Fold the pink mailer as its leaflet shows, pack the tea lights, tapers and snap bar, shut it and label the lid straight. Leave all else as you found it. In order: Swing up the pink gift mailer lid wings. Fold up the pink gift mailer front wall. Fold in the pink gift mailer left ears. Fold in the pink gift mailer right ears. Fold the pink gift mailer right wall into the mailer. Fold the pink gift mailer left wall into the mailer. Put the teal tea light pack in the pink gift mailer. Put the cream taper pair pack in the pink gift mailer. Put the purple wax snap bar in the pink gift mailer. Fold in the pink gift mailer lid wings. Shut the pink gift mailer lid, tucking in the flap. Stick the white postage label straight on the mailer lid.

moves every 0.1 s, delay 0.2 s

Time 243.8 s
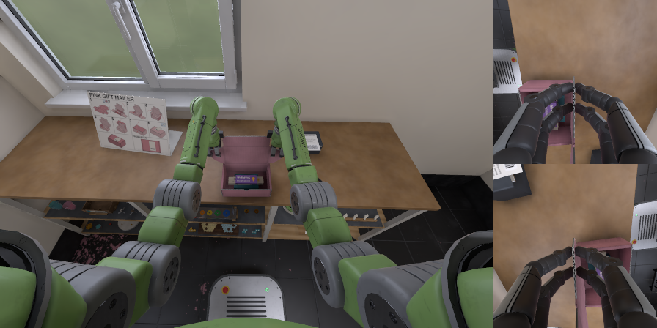C555 R535664380500600509486509401000t518492646i518506647m482508646r482494646e544614298 L467664381500600509500491600000t518504646i518491646m482492647r482505646e458612299 E500554

hold
Rr500531479
Rm500467478
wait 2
R499499496500508501500 L500499496500491499500
R499499493500519502500 L501500493500480498500
R498499491501526503500 L502500490500472497500
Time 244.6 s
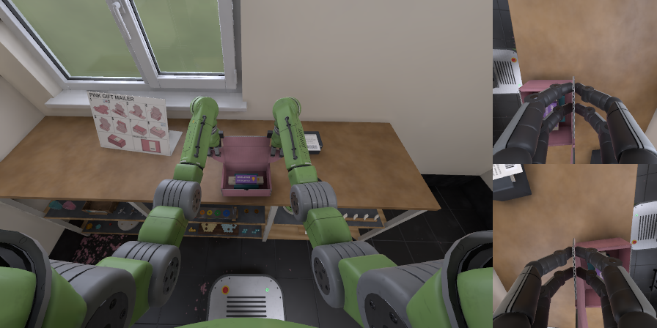C555 R535664380500600509486509401000t518493646i518506646m482507646r482494645e544614298 L467664381500600509500491600000t518504646i518492646m482493646r482505645e458612299 E500554

R497499490501527503500 L503500489500470497500
R495499491500528503500 L504500490500470497500
R494500492500528503500 L505500491500470497500e501503495
R494500493500528503500 L506500492500469497500
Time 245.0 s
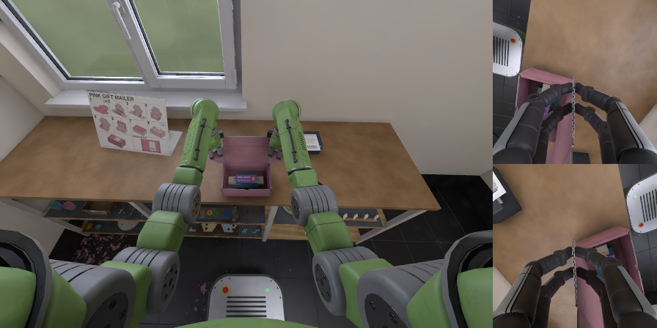C555 R534664377500600510456509411000t518493646i518505646m482507646r482494645e544615295 L467664378500600509466491594000t518504646i518492646m482492646r482505645e458612296 E500554

R493500493500528503500 L507500492500469497500
R493499493500527503500e498501498 L507499493500470497500
R492499494500527503500 L508499493500470496500
R491499495500528503500 L508499494500470496500t500476485r500469479
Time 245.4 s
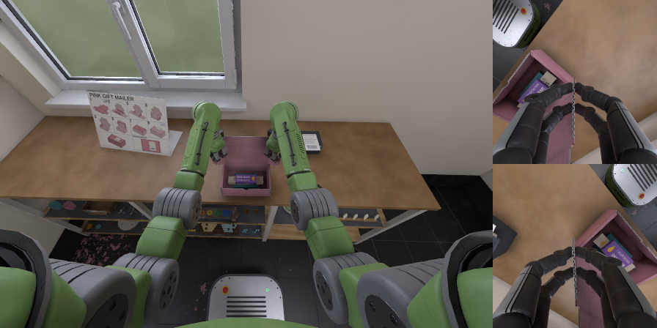C555 R532664375501600509424507435000t518493646i518505646m482507646r482494645e543614293 L469664375500600510429493570000t518504646i518492646m482493646r482505645e459613293 E500554

R491499496500528503500 L509499495500470497500
R491500495502527504500 L509500495501470497500
R492501494503527504500 L510501495502470496500
R492502491506526504500 L509502492506472495500
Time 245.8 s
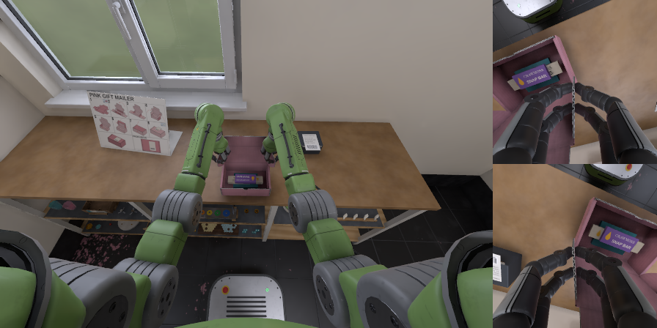C555 R529664373501600509405504470000t518493646i518505646m482507646r482494645e542614292 L472664373500600510406497534000t518504646i518492646m482493646r482505645e460612291 E500554

R492503489510524504500 L509503488510473496500
R494507485515517503500 L507507484515481497500
R497509482519508502500 L503509482519491498500
R499512481521502501500 L501512481521498499500
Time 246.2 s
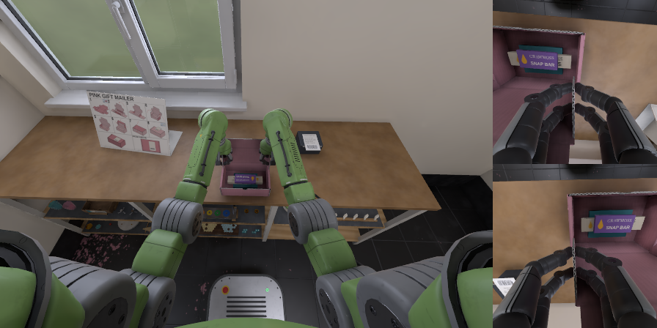C555 R526666370500598517400499507000t518493646i518505646m482507646r482494645e542617284 L476666371500598518400501494000t518504646i518492646m482493646r482505645e461615284 E500554

R500513482521500500500 L500513483521501500500
R500516484521499500500 L500515484521501501500
R500517486521498499500 L500516486521501501500
R501517487520496497500 L499516487521504503500
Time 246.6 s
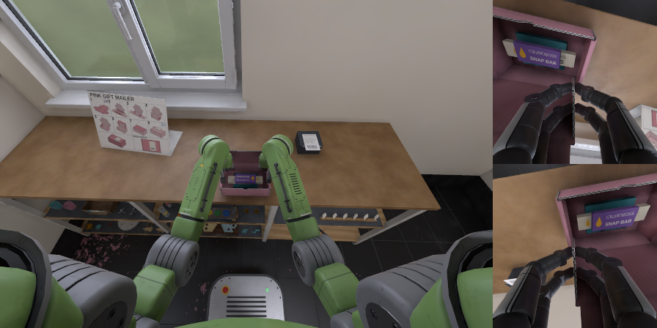C555 R525670365500590544401494513000t518493646i518505646m482507646r482494645e545629265 L477670366500590544401507486000t518504646i518492646m482493646r482505646e458626265 E500554

R503517488519494495500 L498516488520507505500
R503518489520495495500 L498517489520506505500
R502519490521497497500 L500517490521503504500
R501515492515499499500 L501513493516501502500
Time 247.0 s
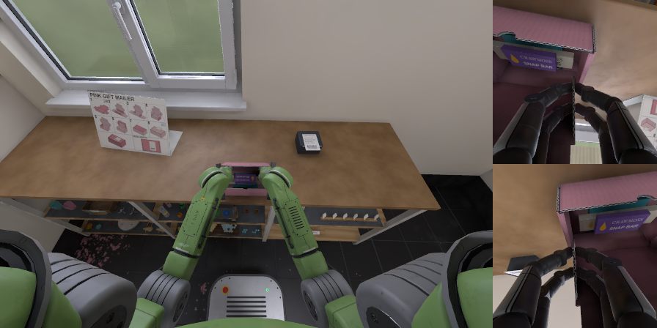C555 R526676361500574567400494507000t518493646i518505646m482507646r482494645e549637246 L476676361500574567400507493000t518504646i518492646m482493646r482505646e453634246 E500554

R500508496507499499500 L501506496
hold
R500502500501500500500
R500501499
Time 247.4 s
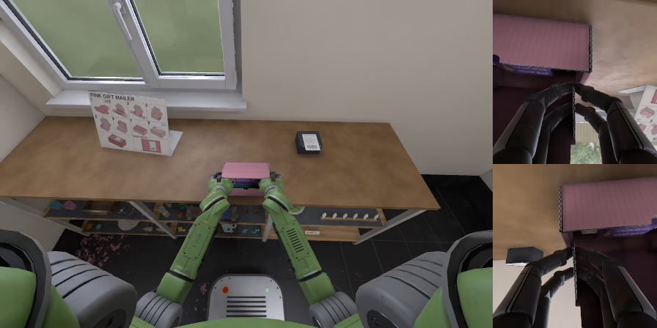C555 R526680359500560580400496503000t518493646i518505646m482506646r482494645e553640237 L476681359500560580400505496000t519504646i518492646m482493646r482505646e450637237 E500554

hold
Rt500522487i500468479m500470481r500529481 Lt500478487i500531481m500532480r500472482
Rt500510495i500484493m500485493r500514493 Lt500489495i500515493m500515493r500486493
Rt500499500i500500501m500500501r500500501 Lt500501500i500500501m500500501r500499500
Rt500499500i500501500m500501500r500499500 Li500499500m500499500r500501500
Rt500499499i500502499m500501499r500499499 Lt500501499i500499499m500499499r500501499
